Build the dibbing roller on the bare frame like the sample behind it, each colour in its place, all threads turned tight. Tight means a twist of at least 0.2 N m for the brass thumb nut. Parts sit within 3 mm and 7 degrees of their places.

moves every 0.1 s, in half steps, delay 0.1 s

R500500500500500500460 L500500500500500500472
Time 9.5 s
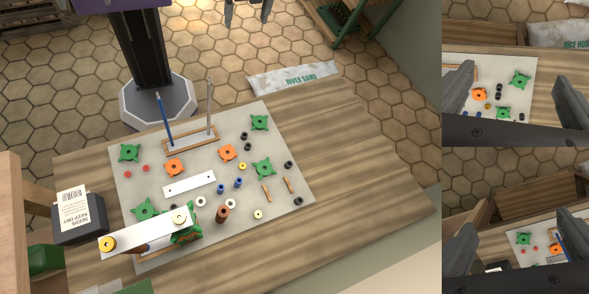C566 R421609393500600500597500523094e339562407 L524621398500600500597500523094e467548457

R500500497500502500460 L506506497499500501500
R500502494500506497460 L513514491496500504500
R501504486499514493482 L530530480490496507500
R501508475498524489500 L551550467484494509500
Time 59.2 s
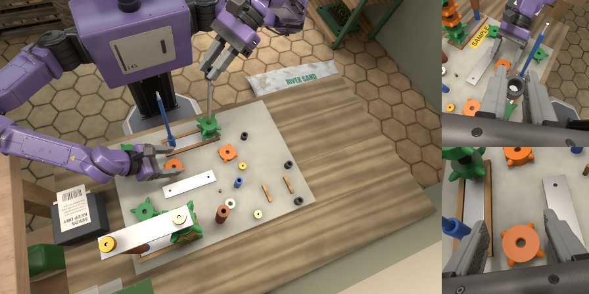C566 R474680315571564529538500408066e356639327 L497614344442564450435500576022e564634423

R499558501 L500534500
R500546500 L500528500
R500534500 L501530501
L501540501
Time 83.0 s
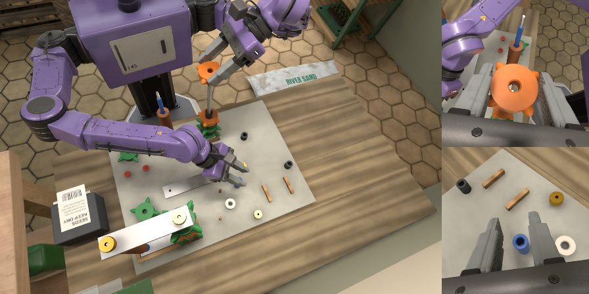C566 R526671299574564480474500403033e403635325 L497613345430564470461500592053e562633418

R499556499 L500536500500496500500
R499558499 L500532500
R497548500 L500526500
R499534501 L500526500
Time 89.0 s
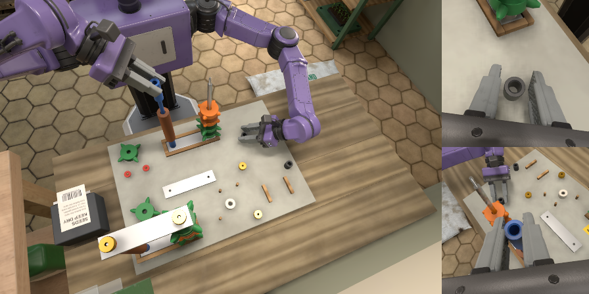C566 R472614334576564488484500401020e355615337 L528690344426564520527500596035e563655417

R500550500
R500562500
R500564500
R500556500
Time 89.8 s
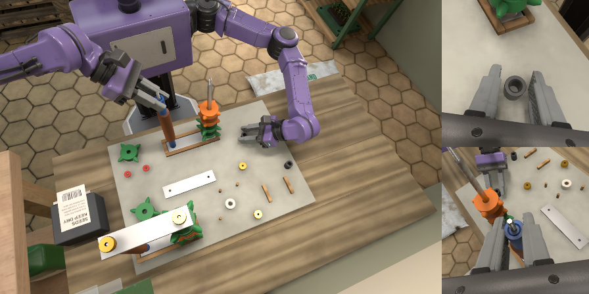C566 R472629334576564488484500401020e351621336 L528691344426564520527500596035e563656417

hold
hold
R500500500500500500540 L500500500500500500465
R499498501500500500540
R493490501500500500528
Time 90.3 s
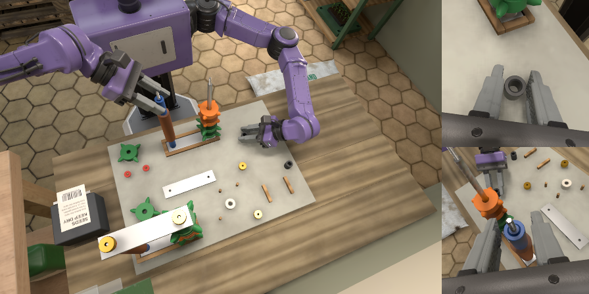C566 R472629334576564488484500401053e351621336 L528691344426564520527500596022e563656417

R483478502 L500498500
R465462500 L500486500e499504499
R449454495499502501500 L499468501
R433470475500506500500 L492438500500492500500
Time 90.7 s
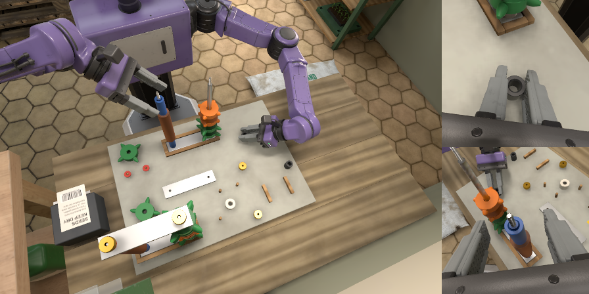C566 R469625334576564488484500401066e350621337 L528690344426564520527500596022e563656417

R424498450500510500500 L485408498500484500500
R428536425500516500500 L475382496500474500500
R440566409500522500500 L468368495500466500500
R459590399500530500500 L462362494500462500500
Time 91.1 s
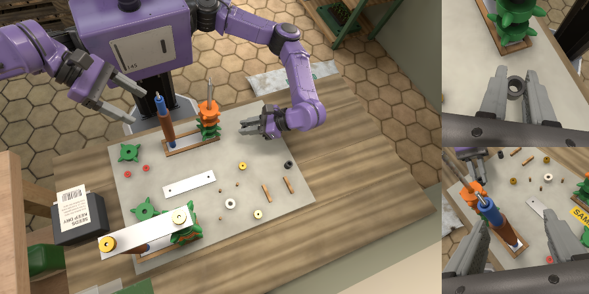C566 R457625325575564483477500403066e341624340 L525675344424564513517500599022e564653419

R474600396500534500500 L462360494500458500500
R487606398499538501500 L462360494501456501500
R495608398499540501500 L462358494501454501500
R500610400499540501500 L461358493500454503500
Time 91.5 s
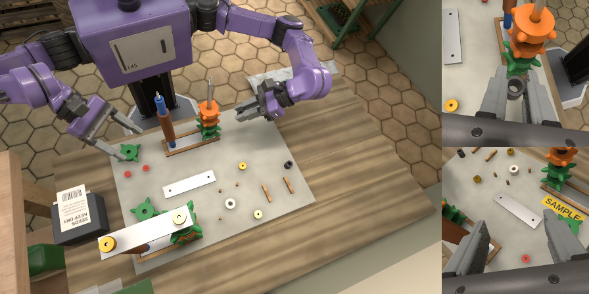C566 R452642308570564469459500409066e336632342 L519652343424565495493500600022e565648423

R504612401500540500500 L459360494499456501500e496464496
R504612401500540500500 L459362494499454501500e493464490
R505610403500542500500 L456364497500454500500
R506604407500540500500 L452370498500452500500
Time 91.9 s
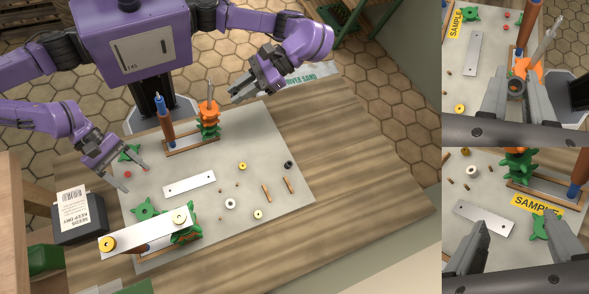C566 R453660292561565454440500420066e338635339 L512628342428565475468500595022e565642423

R506596415497536500500 L446384504500452500500
R505576435497528500500 L442416508499456501500
R503552453497520500500 L442450510499462501500
R502528476499512499500 L449484512500472503500
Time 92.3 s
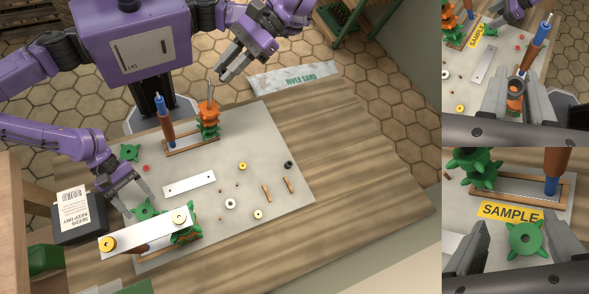C566 R454675278551564443425500433066e345637334 L504610342437565457444500583022e563634421

R502512490 L459504511501480501500
R500504497500502500500 L474510507
L487508504500496500500
hold
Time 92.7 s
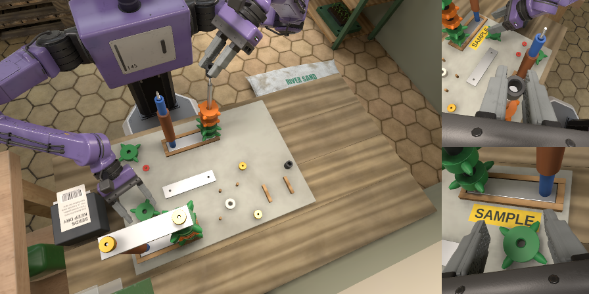C566 R454678276549564441423500436066e346638332 L497610344442565450435500576022e563633421

hold
hold
hold
R500506500 L500510500
R500516500e499512499 L501522501
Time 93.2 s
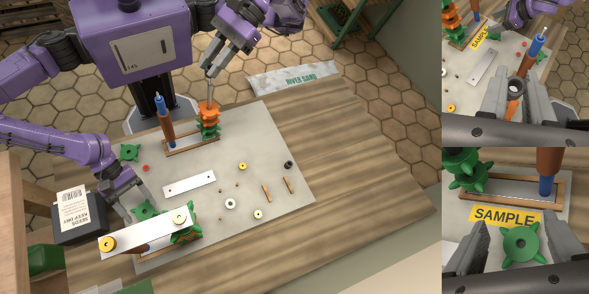C566 R454678276549564441423500436066e346638332 L497611344442564450435500576022e563633422

R500532500e502520496 L501532501
R501546499 L501536501
R500556500 L500536500
R500558500 L499534501
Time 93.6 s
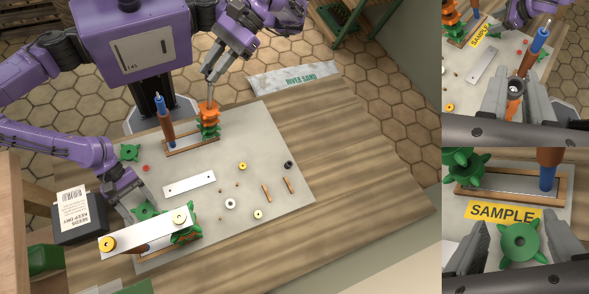C566 R454683276549564441423500436066e347640332 L497616344442564450435500576022e564635423

R500548500 L499528501
R501534501 L500524500
R500518500 L500528500
L500540500
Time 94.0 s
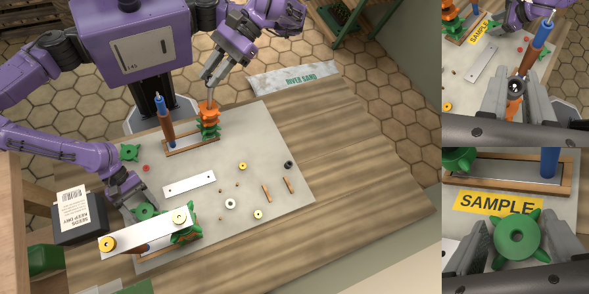C566 R454691276549564441423500436066e347643331 L497620344442564450435500576022e565638425

L500560500
L500580500
L500594500
L500598500
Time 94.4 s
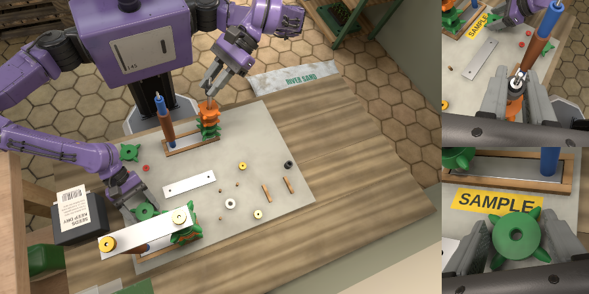C566 R454692276549564441423500436066e347643331 L497631344442564450435500576022e566642428

L500586503
L500568503
L499546501
L500528500
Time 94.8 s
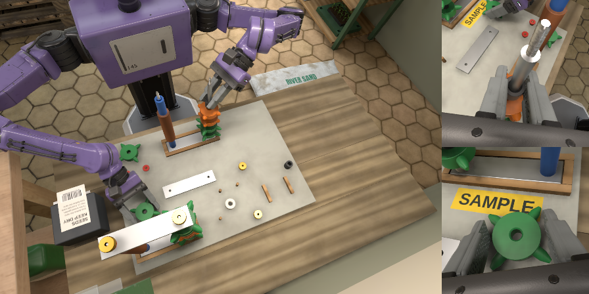C566 R454691276549564441423500436066e347643331 L497644344442564450435500576022e568648434

L500514500
hold
hold
R500500500500500500460 L500500500500500500513
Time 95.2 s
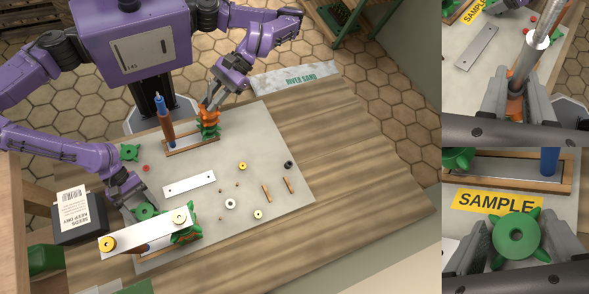C566 R454691276549564441423500436066e347643331 L497647344442564450435500576022e568649436

R500500500500500500460 L501498501
R500500500500500500460 L505490506e500502500
R500498500500500500490 L512478510e500500503
R500488500500500500490 L527466521500498500500e501488521
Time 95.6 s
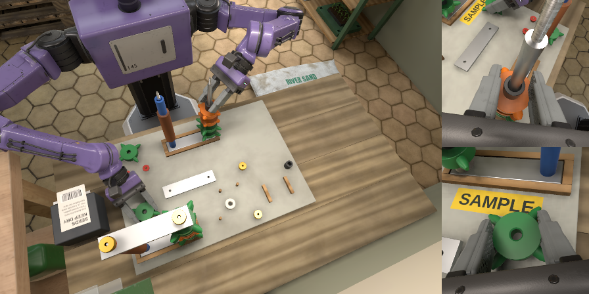C566 R454691276549564441423500436052e347643331 L497646344442564450435500576035e568649436

R501472501500500500490 L543460529500494500500e503478544
R507446507 L567474537500482500500
R515422519 L585498539500472500500
R527400532500498500500 L598528532500462500500
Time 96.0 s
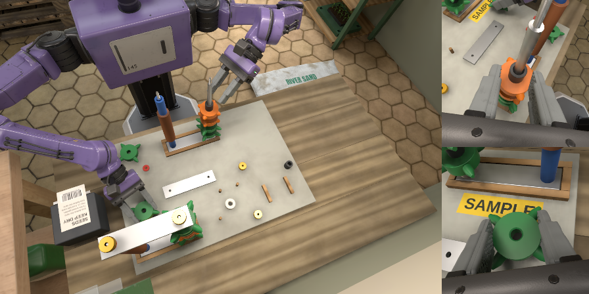C566 R454686276549564441423500436052e347642331 L505641349445564447431500572035e569646442

R535388544 L604548521500456500500
R542382551500496500500 L599560495500452500500
R545380554 L593562468500452500500
R549382556500496500500 L584562438501452499500
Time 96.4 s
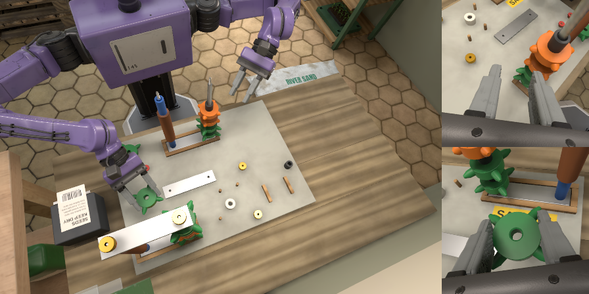C566 R460668284550564442424500435052e350635331 L522649351459564435415500553035e567647459

R550382557 L580558415501452499500
R550382557500496500500 L573556397500452500500
R549382558 L572552387500452500500
R549382558500496500500e531458504 L575554390499452499500e509522415
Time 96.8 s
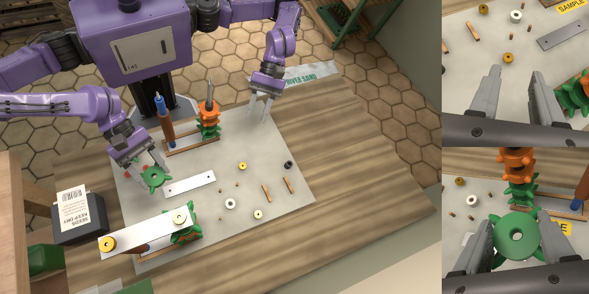C566 R468648293551564442425500434052e356625331 L535658338478565427404499528035e568648457

R549382558e553440511 L583554396499452499500
R550386560 L594558410499450499500
R553386566 L602558425499450499500
R555396574500504500500 L607556448499452499500
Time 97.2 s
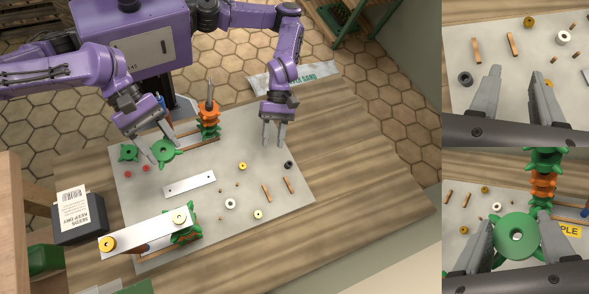C566 R476629303551564443426500433052e365615333 L549667321499565424400500501035e569651444

R558404580500508500500 L602552463499458499500e497520470
R560420589500516500500 L583542478500466500500
R563434597500522500500 L561528487500476500500
R564456607499530499500 L534516493
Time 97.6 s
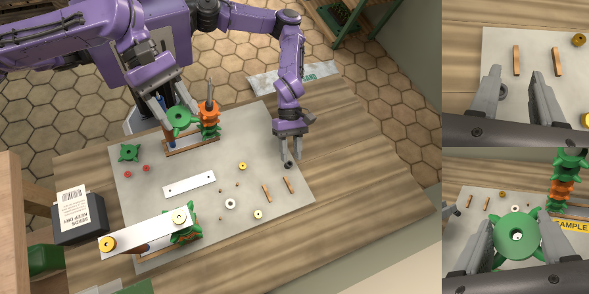C566 R486613316548565441422500437052e377603339 L565676315516565425402500479035e568654438

R562476611499536499500
R557496608499538499500
R551508600500536500500
R538512576500530500500
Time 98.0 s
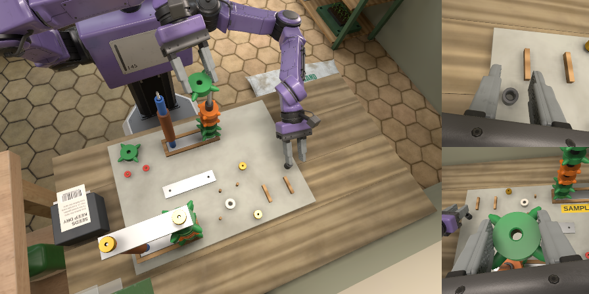C566 R496610334535564432411500454052e394592351 L568677315519564426403500475035e568655437

R526510552500520500500
R513506526
hold
R500500503500502500500
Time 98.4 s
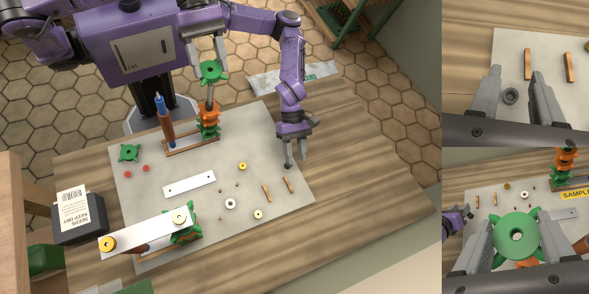C566 R501611343527564428407500464052e405589360 L568677315519565426403500475035e568655437

hold
hold
R500500500
R500506500 L500502500
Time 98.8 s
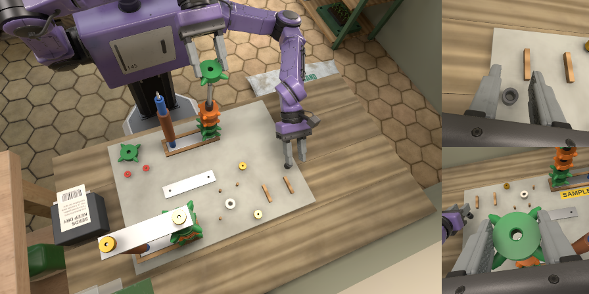C566 R501611343527564428406500465052e406589361 L568677314519564426403500475035e568655437

R500518500 L500510500
R500528500 L500524500
R500536500 L500540500
R499536499 L500552500
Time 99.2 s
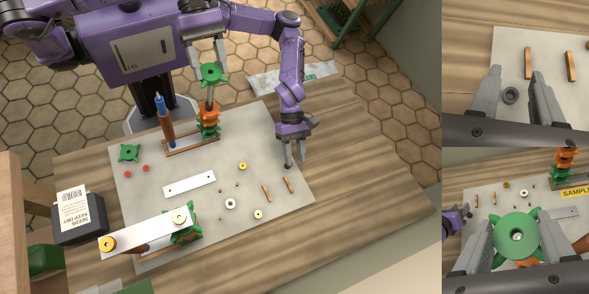C566 R501614343527564428406500465052e406589360 L568679314519565426403500475035e568655438

R499534499 L500558500
R500530500 L499552501
R500526500 L499542501
R500530500 L500526500
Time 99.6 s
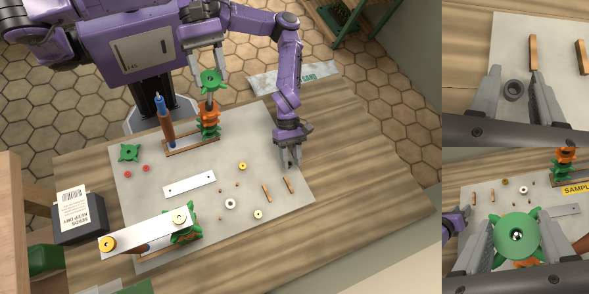C566 R501620343527564428406500465052e406590358 L568688314519565426403500475035e568657438

R499540501
R500558500
R500578500
R500584500
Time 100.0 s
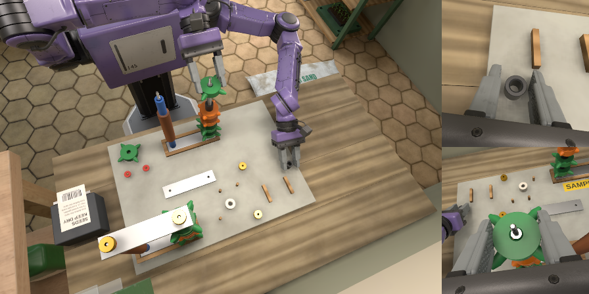C566 R501627343527564428406500465052e406592356 L568691314519564426403500475035e568658438

R499578501
R499560501
R499540501
R500522500
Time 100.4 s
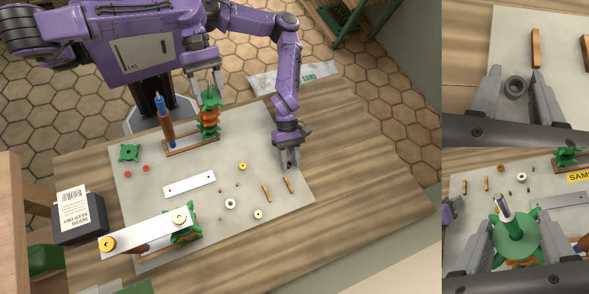C566 R501639343527564428406500465052e408595352 L568691314519565426403500475035e568658438

hold
hold
hold
hold
R500500500501500499514 L500500500500500500465
